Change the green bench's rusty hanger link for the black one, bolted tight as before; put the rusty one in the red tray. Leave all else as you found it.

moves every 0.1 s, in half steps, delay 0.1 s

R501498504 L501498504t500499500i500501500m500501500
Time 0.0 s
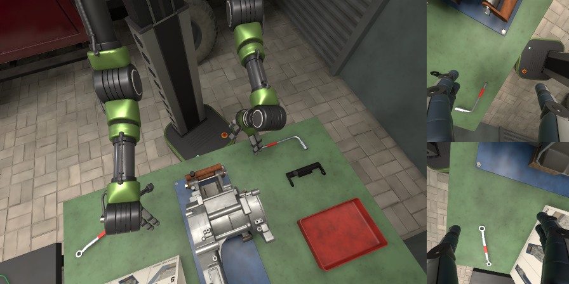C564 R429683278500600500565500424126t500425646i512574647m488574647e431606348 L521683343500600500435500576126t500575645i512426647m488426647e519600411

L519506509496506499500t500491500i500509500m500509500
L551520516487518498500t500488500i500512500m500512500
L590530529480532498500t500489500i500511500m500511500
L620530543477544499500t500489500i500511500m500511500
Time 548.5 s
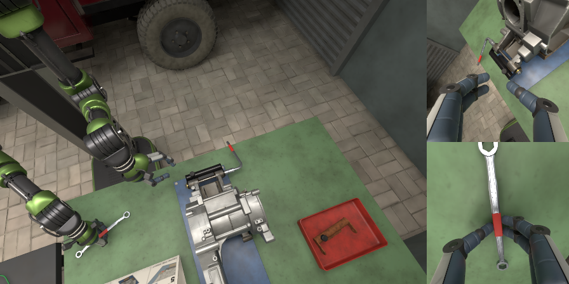C564 R377722260497600504435495576014t500484644i512515646m488515646e300643320 L452669308562575520465550421028t500523645i512478647m488478646e375649376

Rt500498500i500503500m500502500
Rt500498500m500502500
Rt500498501
hold
Rt500499501
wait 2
R499478503t500496500i500505500m500505500
R499456503
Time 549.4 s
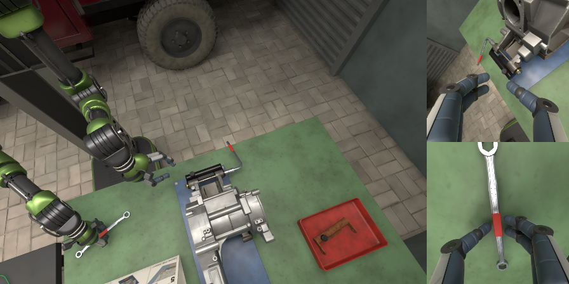C564 R377722260497600504435495576021t500480646i512518646m488518646e300643320 L452669308562575520465550421028t500523645i512478647m488478646e375649376

R498424501
R498402501
R498394501
R497398503
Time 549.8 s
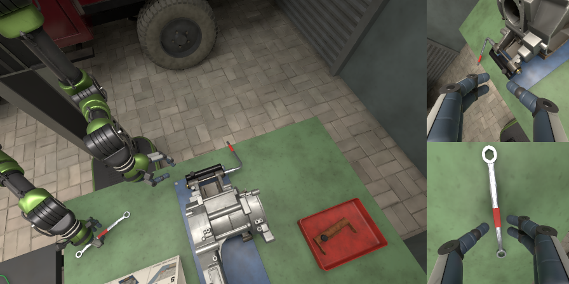C564 R378712260497600503435495576030t500476646i512523646m488523646e298644321 L452669308562575520465550421028t500523645i512478647m488478646e375649376

R499414503
R498432501
R498458501
R498478501
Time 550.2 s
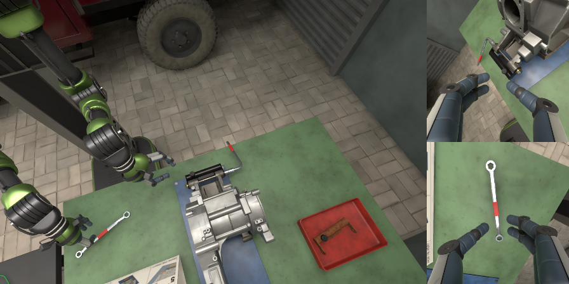C564 R377697260497600504435495576030t500476646i512523646m488523646e297644322 L452669308562575520465550421028t500523645i512478647m488478646e375649376

hold
hold
hold
hold
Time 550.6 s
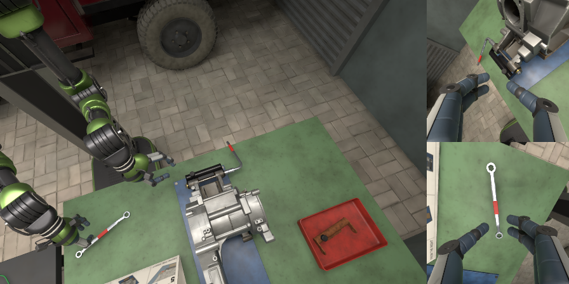C564 R377694260497600504435495576030t500476646i512523646m488523646e297644321 L452669308562575520465550421028t500523645i512478647m488478646e375649376

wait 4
R469496495507518496500 L492500496510516493500t500504500i500496500m500496500
R440492487514536490500 L487500493519532486500t500505500i500495500m500495500
R404488480522558485500 L479502488530550476500i500496500
R385486475526570482500 L472502485537560472500
R375484474528576481500 L472502484542566468500
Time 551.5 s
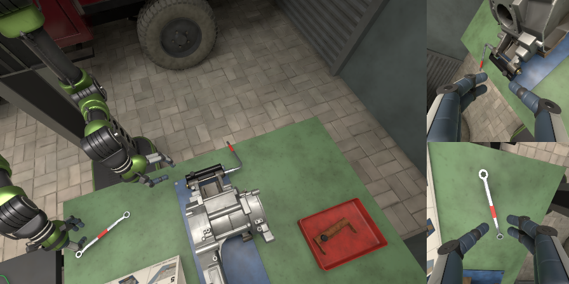C564 R370694258502599510447492585030t500476646i512523646m488523646e293645322 L451669307570570517458559431037t500528645i512474647m488474647e374649377

R373484474528578481500 L472504484542566468500
R371484475526580482500 L474504483542566468500
R371486477526580482500 L474504485544566467500
R372486479524580482500 L474502485544568467500
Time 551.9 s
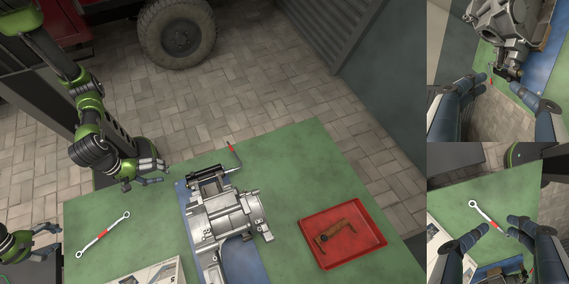C564 R350691254521595521488481597030t500476646i512523646m488523646e282648326 L447670303585553502451580466038t500528645i512473647m488473647e372649383

R375484480524580482500 L474502485547568469500
R375484482523582480500 L474502483547566469500
R375484482521582481500 L474502483547564469500
R374484485522582483500 L476502482546564467500
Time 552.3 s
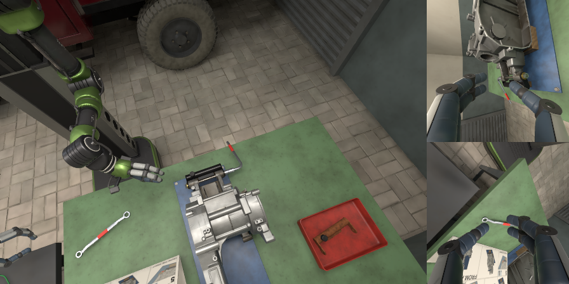C564 R329688250542589519529467590030t500476646i512523646m488523646e275649332 L443670300590539480462592507038t500528645i512473647m488473647e371648390

R376484486520580483500 L474500483546564467500
R383484488520576483500 L474500483548564466500
R394486489518570484500 L472500484549564468500
R412488492515558487500 L473500481548564466500
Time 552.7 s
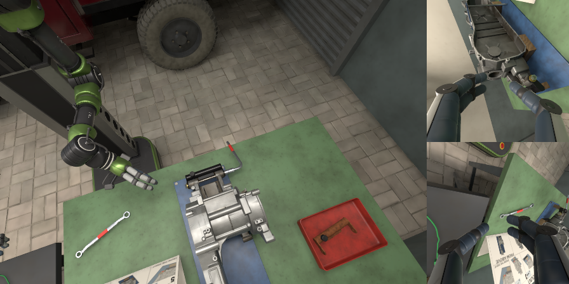C564 R309686247557582506561452563030t500476646i512523646m488523646e272649338 L439670296585531456489590541038t500528645i512473647m488473647e370647396

R431490494510546491500 L473500481550562466500
R460494498507528496500 L473500481550562464500
R481496500 L473498481552560465500
L471498482552560465500
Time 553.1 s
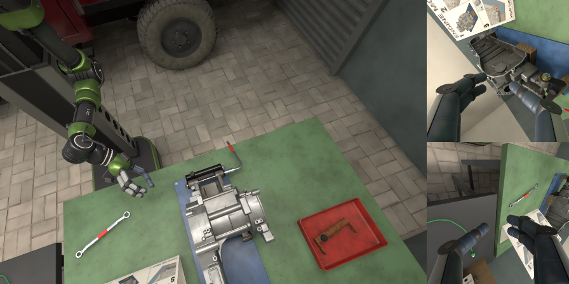C564 R296684246563577494573444539030t500476646i512523646m488523646e271649340 L434670292571531436525574563038t500528645i512473647m488473647e370646400

R498498501 L471498480551558463500
L471498480551558461500
L471498480551558461500
L469498480551558461500
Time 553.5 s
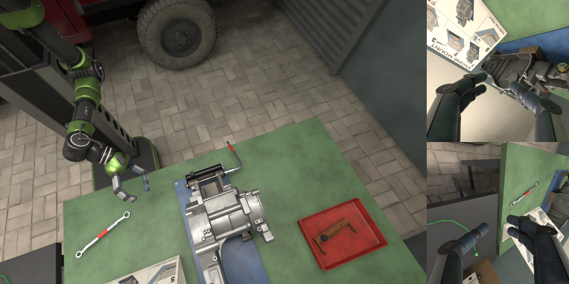C564 R296684245563578493574444537030t500476646i512523646m488523646e271649340 L429670288554539425560545567038t500528645i512473647m488473647e370645402

L468498478551558461500
L468498478550556459500
L468496478550556457500
L466498479550556457500
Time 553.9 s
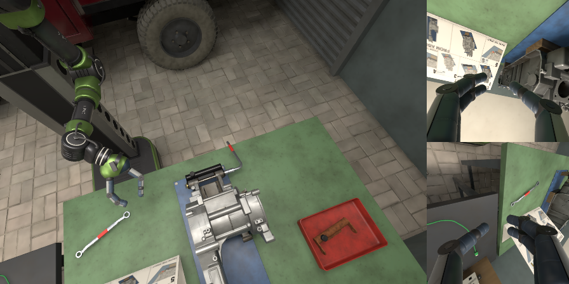C564 R296684245563578493574444538030t500476646i512523646m488523646e271649340 L423670284538552423586510550038t500528645i512473647m488473647e371645403

L466498479552556457500
L466498479551554455500
L466498479548554454500
L466498479548554454500
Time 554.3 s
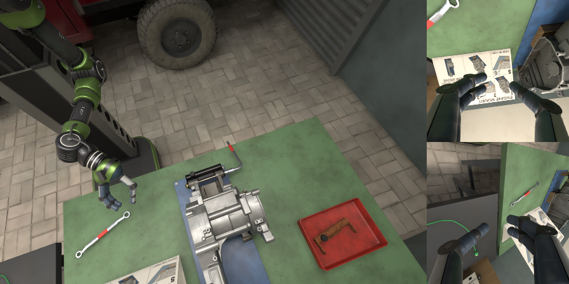C564 R296684245563578493574444538030t500476646i512523646m488523646e271649340 L418670280529565430596477518038t500528645i512473647m488473647e372645401

L464500480548554452500
L464500478548554452500
L464500480545554450500
L464500480542552453500
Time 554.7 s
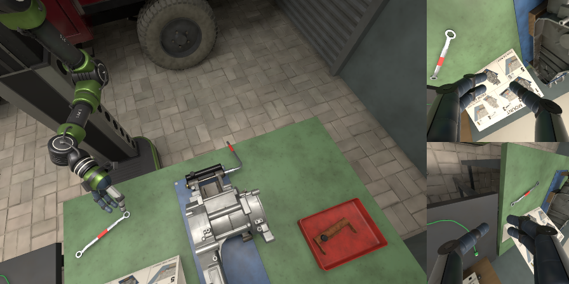C564 R296684245563578493574444538030t500476646i512523646m488523646e271649340 L412671277529576441585452479038t500528645i512473647m488473647e374646399

L467500483538546455500
L473500487530538461500
L478500490524530470500
L488500495514520483500
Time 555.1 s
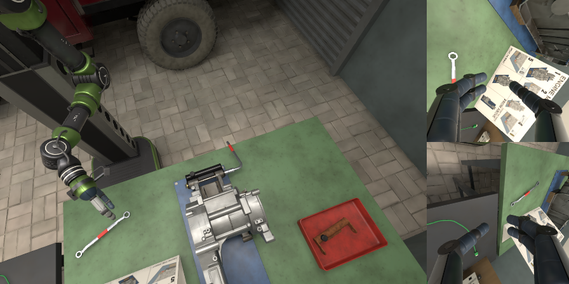C564 R296684245563578493574444538030t500476646i512523646m488523646e271649340 L406671273535580451560441446038t500528645i512473647m488473647e376647396

L493500498508510491500
hold
hold
hold
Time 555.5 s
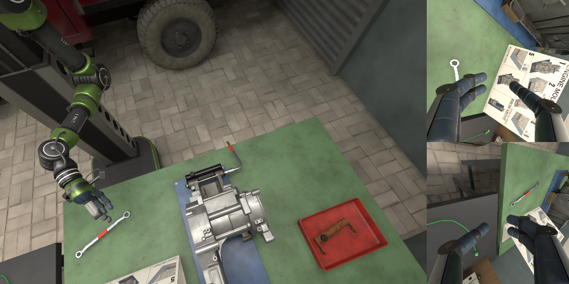C564 R296684245563578493574444538030t500476646i512523646m488523646e271649340 L405671273537580454550440437038t500528645i512473647m488473647e376647395

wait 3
R503498501 L501500504
hold
hold
L501498502
hold
hold
R499500503 B500502500
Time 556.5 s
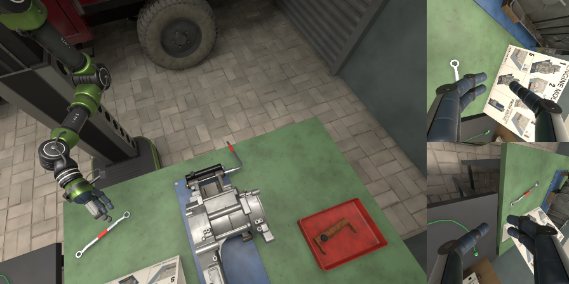C564 R296684245563578493574444538030t500476646i512523646m488523646e271649340 L405671273537580454551440437038t500528645i512473647m488473647e376647396

B500507500
B499514500
B498522500
B497530500
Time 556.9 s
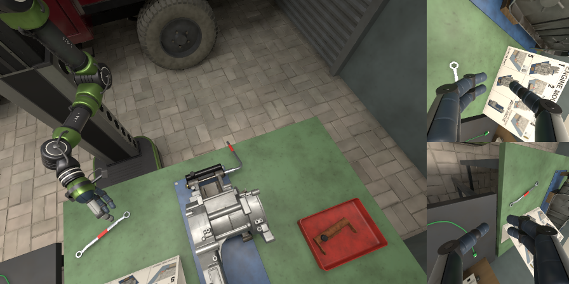C564 R299684246563577494573443537030t500476646i512523646m488523646e274649341 L408671274538580454550440437038t500528645i512473647m488473647e379647396

B497538500
B496544501
B496550501
B495555500
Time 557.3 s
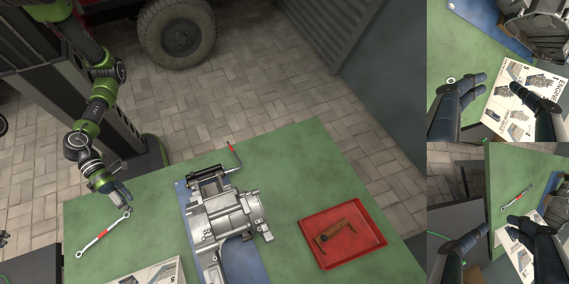C564 R314684253563578494574444538030t500476646i512523646m488523646e287649347 L423671281537580454551440438038t500528645i512473647m488473647e392647402

B495561500
B494565500
B494568501
B494571501
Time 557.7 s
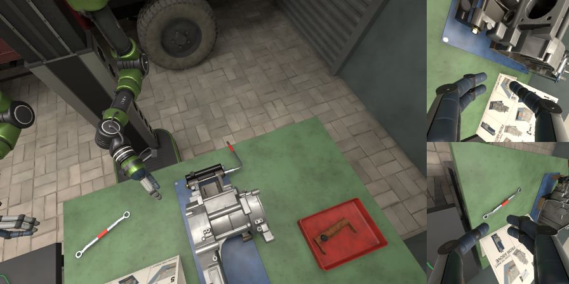C564 R337684263563578494574444538030t500476646i512523646m488523646e309649356 L446671291537580454551440438038t500528645i512473647m488473647e414647412

B494573501
B494575500
B494575500
B494574500
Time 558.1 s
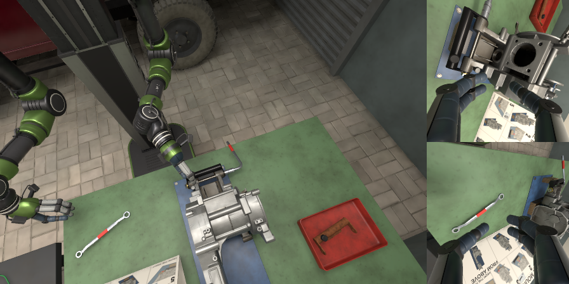C564 R365684275563578494574444538030t500476646i512523646m488523646e337649368 L474671303537580454551440438038t500528645i512473647m488473647e441647424

B494572501
B494570501
B494568500
B494564500
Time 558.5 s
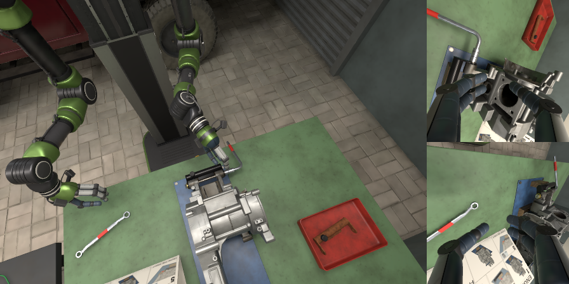C564 R393684287563578494574444538030t500476646i512523646m488523646e364649380 L502671315537580454551441438038t500528645i512473647m488473647e469647436

B495559500
B496553501
B496547500
B496541500
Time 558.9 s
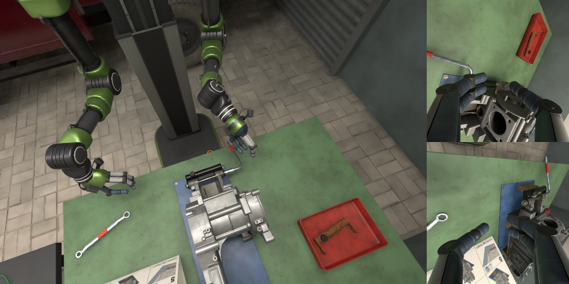C564 R415684297562578494574444538030t500476646i512523646m488523646e387649390 L524671325537580454551441438038t500528645i512473647m488473647e492647446

B497535500
B498528501
B498520500
B499511500
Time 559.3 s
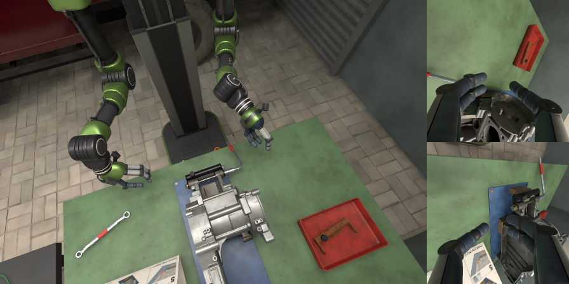C564 R427684302562578494574444538030t500476646i512523646m488523646e401649396 L536671331537580454551441438038t500528645i512473647m488473647e505647452

hold
hold
R496500499
hold
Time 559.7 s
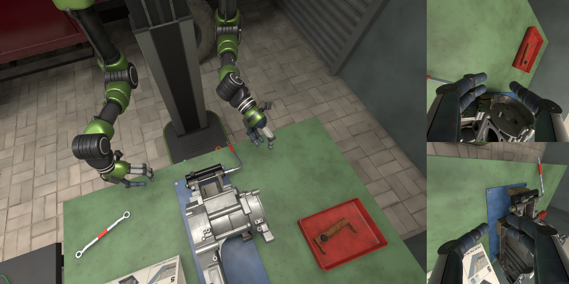C564 R428684303563578494573444538030t500476646i512523646m488523646e403649397 L537671331538580454551440438038t500528645i512473647m488473647e508647453

hold
hold
hold
hold
